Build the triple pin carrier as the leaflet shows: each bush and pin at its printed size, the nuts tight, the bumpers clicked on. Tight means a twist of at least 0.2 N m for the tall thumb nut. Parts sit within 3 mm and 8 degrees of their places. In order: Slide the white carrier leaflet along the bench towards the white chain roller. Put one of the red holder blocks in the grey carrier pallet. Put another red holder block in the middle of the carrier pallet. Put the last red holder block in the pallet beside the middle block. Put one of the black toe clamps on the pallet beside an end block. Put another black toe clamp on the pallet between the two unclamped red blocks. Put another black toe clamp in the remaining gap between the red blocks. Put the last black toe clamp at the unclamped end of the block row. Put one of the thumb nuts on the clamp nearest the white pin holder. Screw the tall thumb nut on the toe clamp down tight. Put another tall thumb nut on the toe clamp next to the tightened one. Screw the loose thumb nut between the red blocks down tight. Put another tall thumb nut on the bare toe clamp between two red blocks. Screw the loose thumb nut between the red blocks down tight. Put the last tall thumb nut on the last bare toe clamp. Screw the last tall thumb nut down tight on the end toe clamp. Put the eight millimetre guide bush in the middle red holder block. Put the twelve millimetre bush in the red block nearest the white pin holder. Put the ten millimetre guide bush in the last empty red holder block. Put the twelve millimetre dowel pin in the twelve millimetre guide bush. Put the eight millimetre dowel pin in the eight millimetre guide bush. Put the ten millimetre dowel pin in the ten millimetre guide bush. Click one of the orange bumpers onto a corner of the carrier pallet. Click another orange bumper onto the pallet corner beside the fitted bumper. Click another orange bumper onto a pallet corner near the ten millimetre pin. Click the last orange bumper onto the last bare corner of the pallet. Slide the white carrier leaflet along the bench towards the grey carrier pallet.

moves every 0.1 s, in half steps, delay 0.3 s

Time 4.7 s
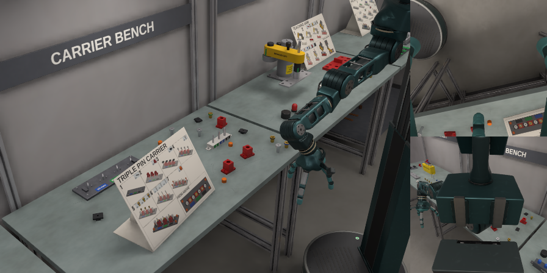C531 R585734557500600500400500494148t500416653i573542653m427542653e612657601

hold
B500500503
B502500510
B504500520
R500500498 B505500529
B507500538
B508500547
R502500498 B510501555
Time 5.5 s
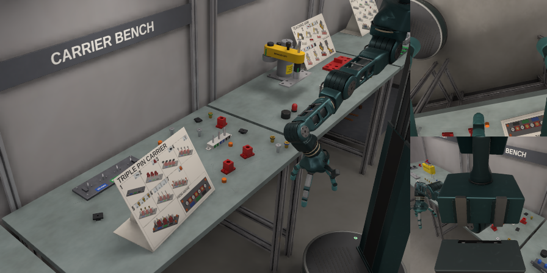C531 R590734552500600500401500489148t500416653i573542653m427542653e614657597

B511501562
B512501567
B513501571
B514501575
B514501578
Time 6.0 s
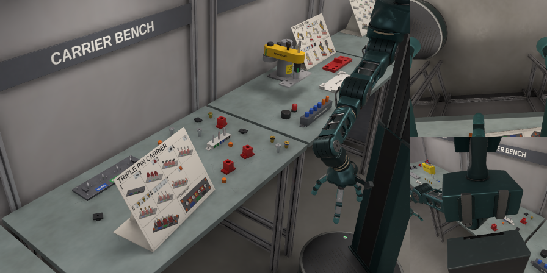C531 R611734531500600500405500467148t500416653i573542653m427542653e625657581

B514501579
R503500499 B514501580
B514501578
B513501575
B513501572
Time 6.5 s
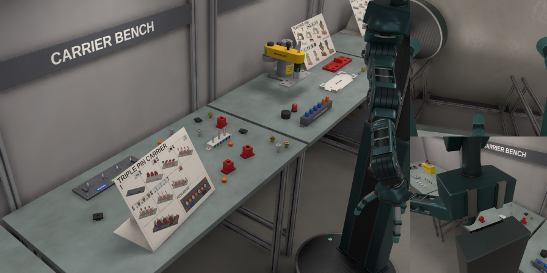C531 R643734513500600500418500443148t500416653i573542653m427542653e640657566

R499500502 B512501568
B511501562
B510501555
B509501547
B507501539
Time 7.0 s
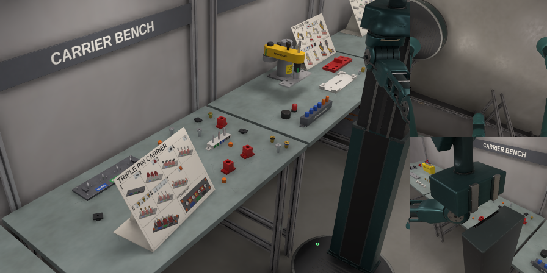C531 R679735504500600500436500423148t500416653i573542653m427542653e663657554

R497500500 B505501530
B504501521
R497498502 B502501512
B502501504
B505501500
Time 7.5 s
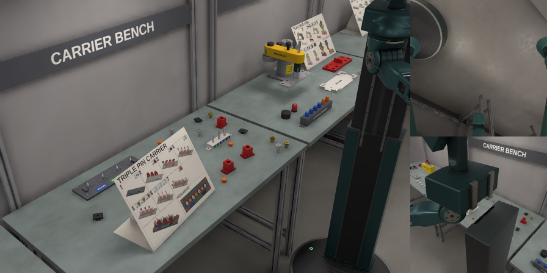C531 R700735504500600500449500414148t500416653i573542653m427542653e677657551

R497500499 B511501499
R498502497 B519500499
B526500498
B532500497
B537500497
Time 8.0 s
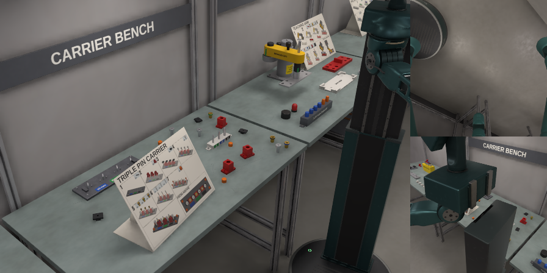C531 R701734502500600500451500413148t500416653i573542653m427542653e678657548

B543500497
B548500498
B554500498
B558500498
B561500498
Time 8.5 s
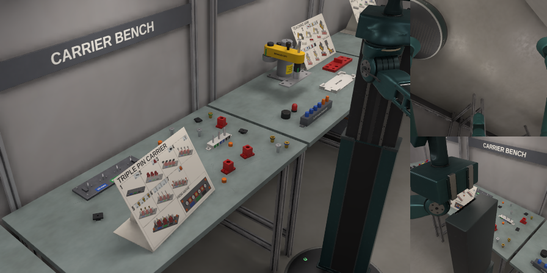C531 R690734484500600500451500413148t500416653i573542653m427542653e669657532

B564500499
B567500499
B570500499
B571499499
B571499499
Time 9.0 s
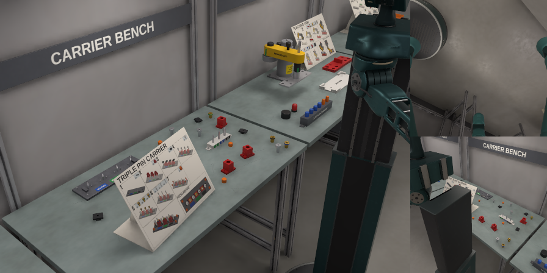C531 R674734454500600500451500413148t500416653i573542653m427542653e653657504

B572500501
B571500502
B570500500
B568499499
B566499500
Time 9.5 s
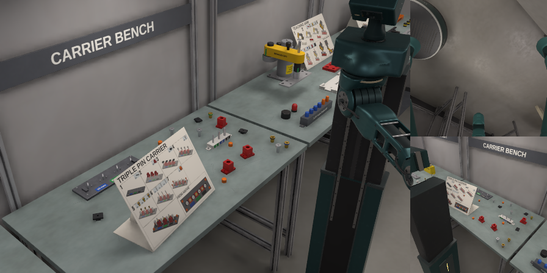C531 R652734417500600500451500413148t500416653i573542653m427542653e630657463

B563500502
B559500503
B555500501
B551500500
B546500500
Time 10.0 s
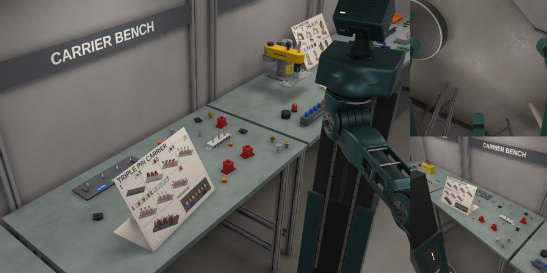C531 R636735388500600500451500413148t500416653i573542653m427542653e615657437

B540500500
B534500500
B528500500
B522500500
B515500501
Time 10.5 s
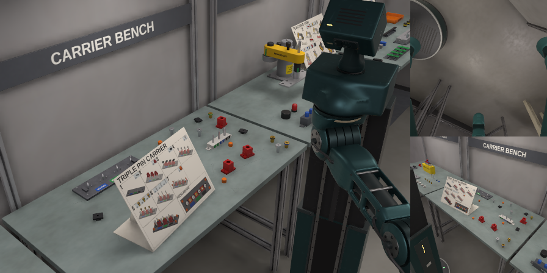C531 R623735365500600500451500413148t500416653i573542653m427542653e602657414

B509500501
B503500499
B502500495
B503500487
B506500478
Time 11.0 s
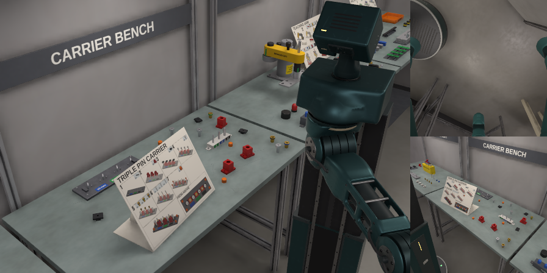C531 R619735358500600500451500413148t500416653i573542653m427542653e597657404

R495500496 B509499470
B511499463
B513499457
R497500500 B515499451
B516499444
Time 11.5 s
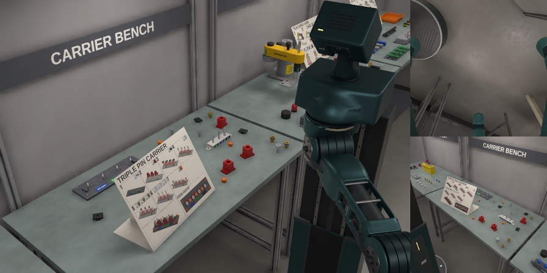C531 R603734352500600500443500418148t500416653i573542653m427542653e585657400

B518499438
B519498434
B521498430
R496500502 B522498427
B523498424
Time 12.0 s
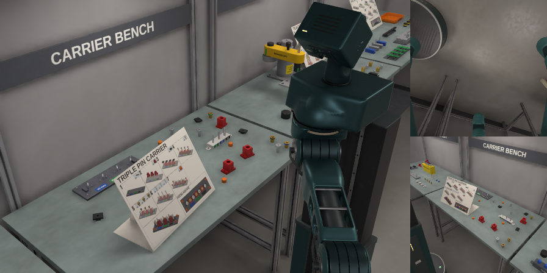C531 R564734345500600500426500433148t500416653i573542653m427542653e556658396

B523498422
B523498420
B524498419
B524498419
B523498421
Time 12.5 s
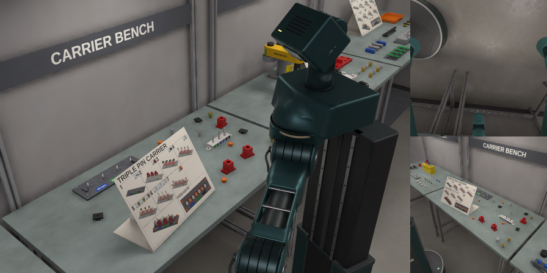C531 R515734348500600500411500455148t500416653i573542653m427542653e526657398

B523498422
B522498425
B521498427
B520498431
B519498436
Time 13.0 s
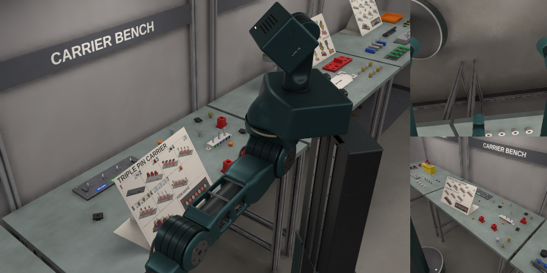C531 R462734368500600500401500484148t500416653i573542653m427542653e488657412

B518498442
B516498447
B514499453
R502500498 B512499459
B509499465
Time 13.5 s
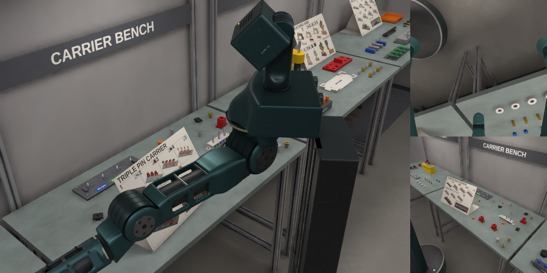C531 R425734395500600500400500510148t500416653i573542653m427542653e460657433

R504500499 B507499473
B505499481
B503499488
R501500498
hold
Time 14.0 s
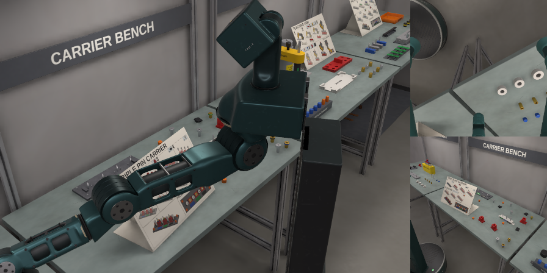C531 R409734413500600500403500523148t500416653i573542653m427542653e448657447

hold
hold
hold
R488502493497502505500t500501500i499500500m501500500 B500500500
R469502489495506512500t500507500i494497500m506497500e503548503
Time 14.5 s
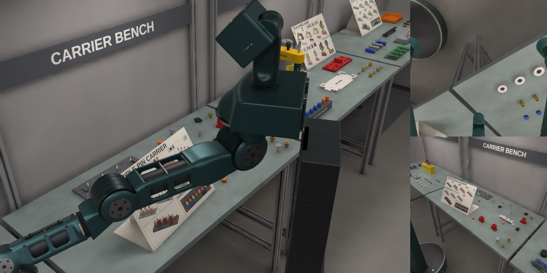C531 R408734414500600500403500524148t500416653i573542653m427542653e446657448

R439486506496516520500t500512500i490494500m510494500e503568518
R413464529499524530500t500511500i490494500m510494500
R401450545498528534500t500508500i491495500m509495500
R402444555499532536500t500505500i491495500m509495500
R411440563498534534500t500505500i491495500m509495500
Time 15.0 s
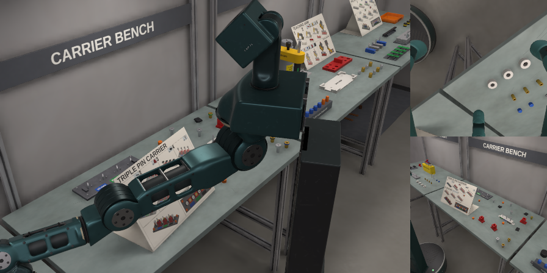C531 R398732415488599498406489532132t500426653i565537653m435537653e447666450

R419438571498534534500t500506500i491495500m509495500
R429438581499536532500t500507500i491495500m509495500
R438440590500540527500t500508500i490494500m510494500
R447444600501542523500t500508500i490494500m510494500
R458450607500542519500t500508500i496498500m504498500
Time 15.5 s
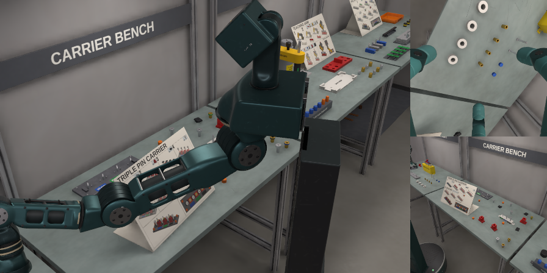C531 R372716432458590505428463559105t500436653i551530653m449529653e445672460

R470458614498544515500t500508500i496498500m504498500
R480464619500546513500t500508500
R487472621499548509500t500501499i496498499m504498499
R496480623497548505500t500508498i487492497m513493497
R505486624498548501500t500503500i499500500m500500499
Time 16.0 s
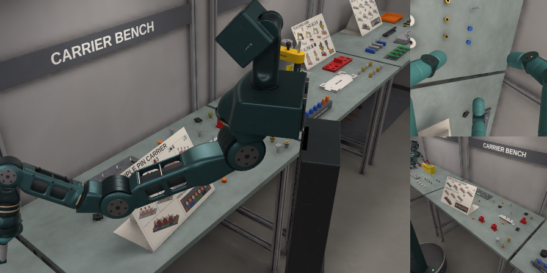C531 R360702462448582525466453582081t500448653i541524653m459524653e442676472

R513492626498550499500i503502501m497502501
R520496626498550499500
R526502624497550497500
R533504622496550495500
R539508620496550493500
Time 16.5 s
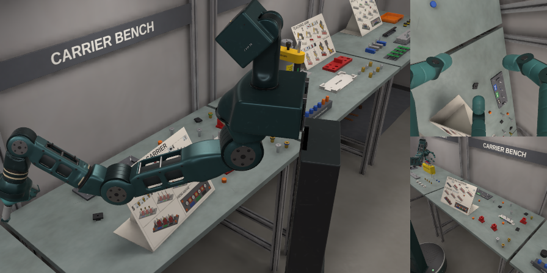C531 R362697497463582544508455589073t500454652i538522653m462522652e441677486

R543510619496550493500
R548512617496552493500
R554512615496552493500
R557512612496550495500
R561514611497550497500
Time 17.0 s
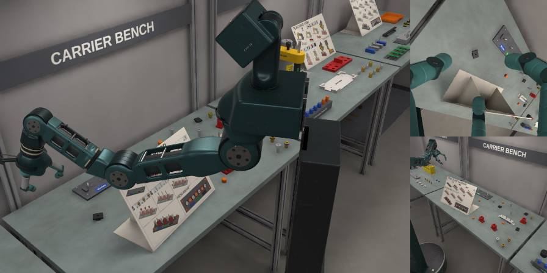C531 R373699531492585552547457578075t500454653i539523653m461523653e442676502

R565514610497550497500
R568514607498550499500
R573514603499550498500
R577514602499550498500
R581514599500550500500
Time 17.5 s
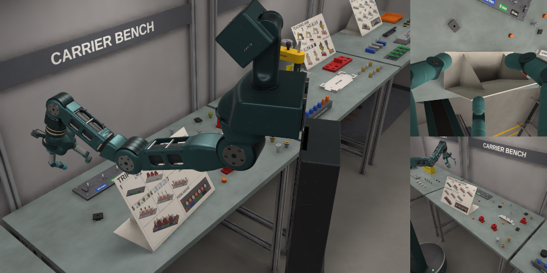C531 R390703562520587545576458549075t500454653i539523653m461523653e446676519

R584514596502548499500
R589516592502548499500
R592514587502548501500
R595516586502548501500
R598516581502546501500
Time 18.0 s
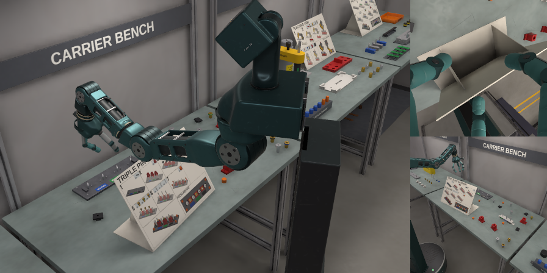C531 R416708591540587529590457503075t500454653i539523653m461523653e457676538

R601516576504546501500
R595516565504542499500
R583512554504536499500
R559508536504524501500
R536504520502514501500
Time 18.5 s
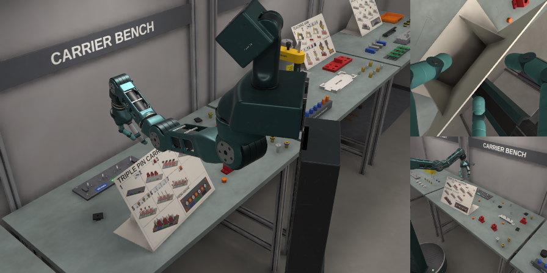C531 R441712611548587512584458466075t500454653i539523653m461523653e467676549

R517502507502508499500
hold
hold
hold
R508510500t500502500i498499500m502499500
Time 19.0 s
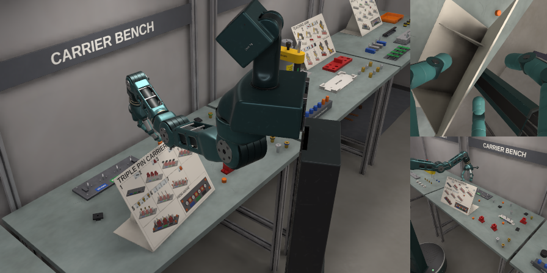C531 R453714618549587505577459451075t500454653i539523653m461523653e475677555

R516522499t500508500i493496500m507496500
R525534499t500512500i489494500m511494500
R529540498500498500500t500512500i489494500m511494500
R530542495t500503499i498499499m502499499
R528538496t500506499i493496498m507496498
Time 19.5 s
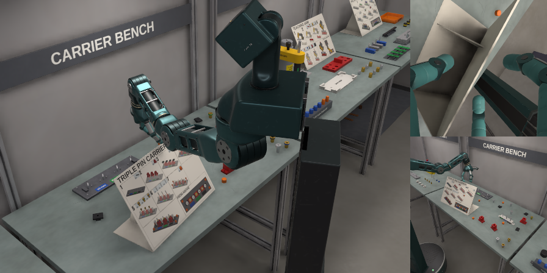C531 R455717618549587505577459451066t500459653i536521653m464521653e476679554

R518526499t500503500i497498500m503498500
R510514499t500504500
Ri498499500m502499500
R499502498t500508497i489494496m511494496
Rt500504500i497498500m503498500
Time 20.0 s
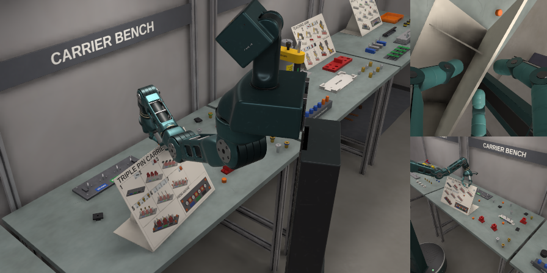C531 R462726617549587506578459452044t500469652i526515652m474515652e481689552

R500500500i498499501m502499501
Rt500501502i499500502m501500502
Rt500503501i497498501m503498501
Rt500504500i496498500m504498500
Rt500505500i495497500m505497500
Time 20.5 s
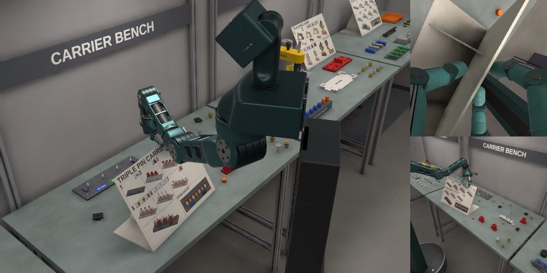C531 R462727617549587506578459452032t500475652i521512652m479512652e481690552

Rt500505500i495497500m505497500
Rt500505500i496497500m504497500
Rt500505500i495497500m505497500
Rt500505500i495497500m505497500
Rt500505500i495497499m506497499
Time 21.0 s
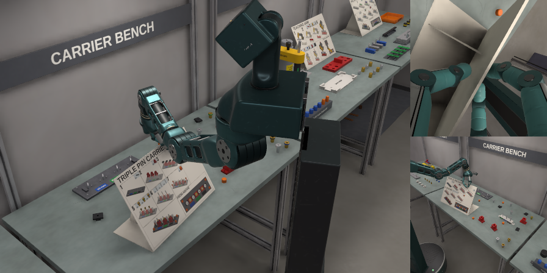C531 R462727617549587506578459452019t500481652i515509653m485509653e481690552

Rt500505500i499500499m506496499
Rt500505500m506497499
Rt500500499m506497499
Rt500502499i498499499m504498498
Rt500508496i491495495m511494493
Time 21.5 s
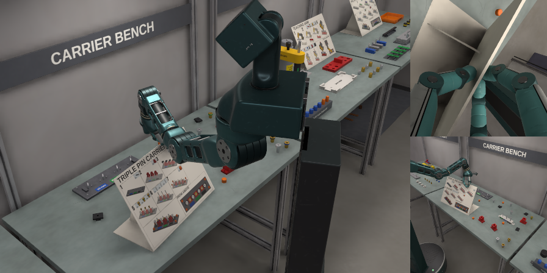C531 R462727617549587506578459452007t500489653i511506652m490506654e481690552

Rt500514493i484491491m517490488
Rt500516491i484491489m519489486
Rt500516491i487492491
Ri488493492m517490488
Ri486492491
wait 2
R493500492
R488500481
R481498466
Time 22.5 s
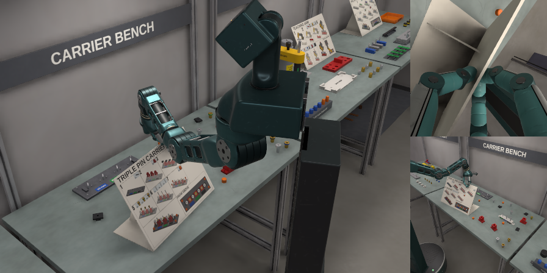C531 R462727617549587506577459452000t500489652i506503650m494504652e481690552

R476498457
R475498451
R475498451
R473498454
R476498457
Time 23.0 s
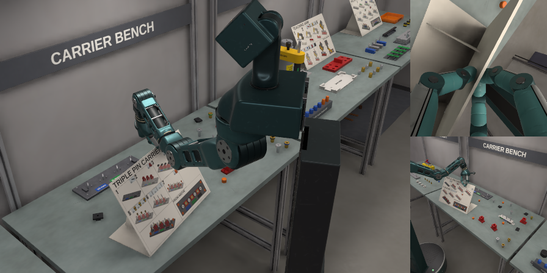C531 R457727609549587506578459452000t500489652i506503650m494504652e479693548

R482498468
R487500479m516490489
hold
R499498498
hold
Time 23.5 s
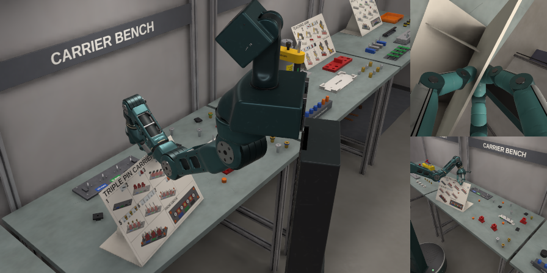C531 R451727598549587506578459452000t500489652i505503650m494504652e476698542

R500498500
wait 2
R495498491
R489498478t500517491m515490489
R481500464m515490489
R473500454502502499500m515490489
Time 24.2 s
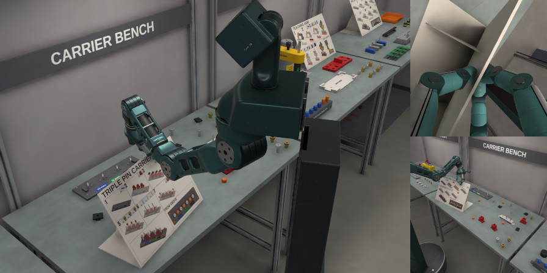C531 R451727597549587506578459452000t500489652i505503650m494504652e475698541

R468498445m515490490
R467498441500504500500m515490489
R467500441m515490489
R467500441502502499500m515489489
R467500441502502499500m515489489
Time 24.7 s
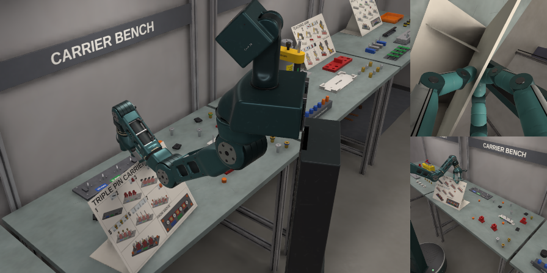C531 R444727586549587506577460451000t500489652i505503650m493504652e473701535

R467498441m515489489
R468498445501502502500m515489489
R473500454t500517490m515489490
R482500468500502500500m515489490
R490498480m515489490
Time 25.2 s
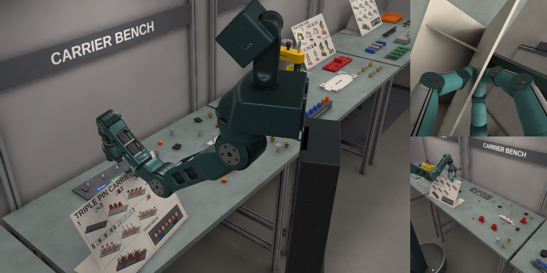C531 R435727570549587506576460449000t500489653i505503650m493504652e468703526

R495498491m515489489
Rt500513493i490494493m511492492
Rt500505498i497498498m504497498
Rt500499500i501500500m499500500
Rt500499500m499501500
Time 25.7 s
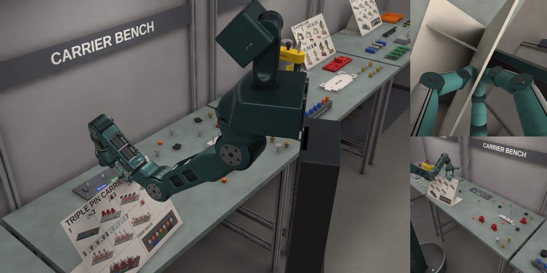C531 R432727563549587506576460448000t500489653i505503650m494504652e465704522

Rt500499500i501501500m498501500
Rt500498499i502501499
Rt500495499i505503500m494504499
Rt500489499i512507502m487508500
Rt500486500i516509503m484509500
Rt500484500i518511502m484509501
Rt500489500m488507500
Ri508505500m493504500
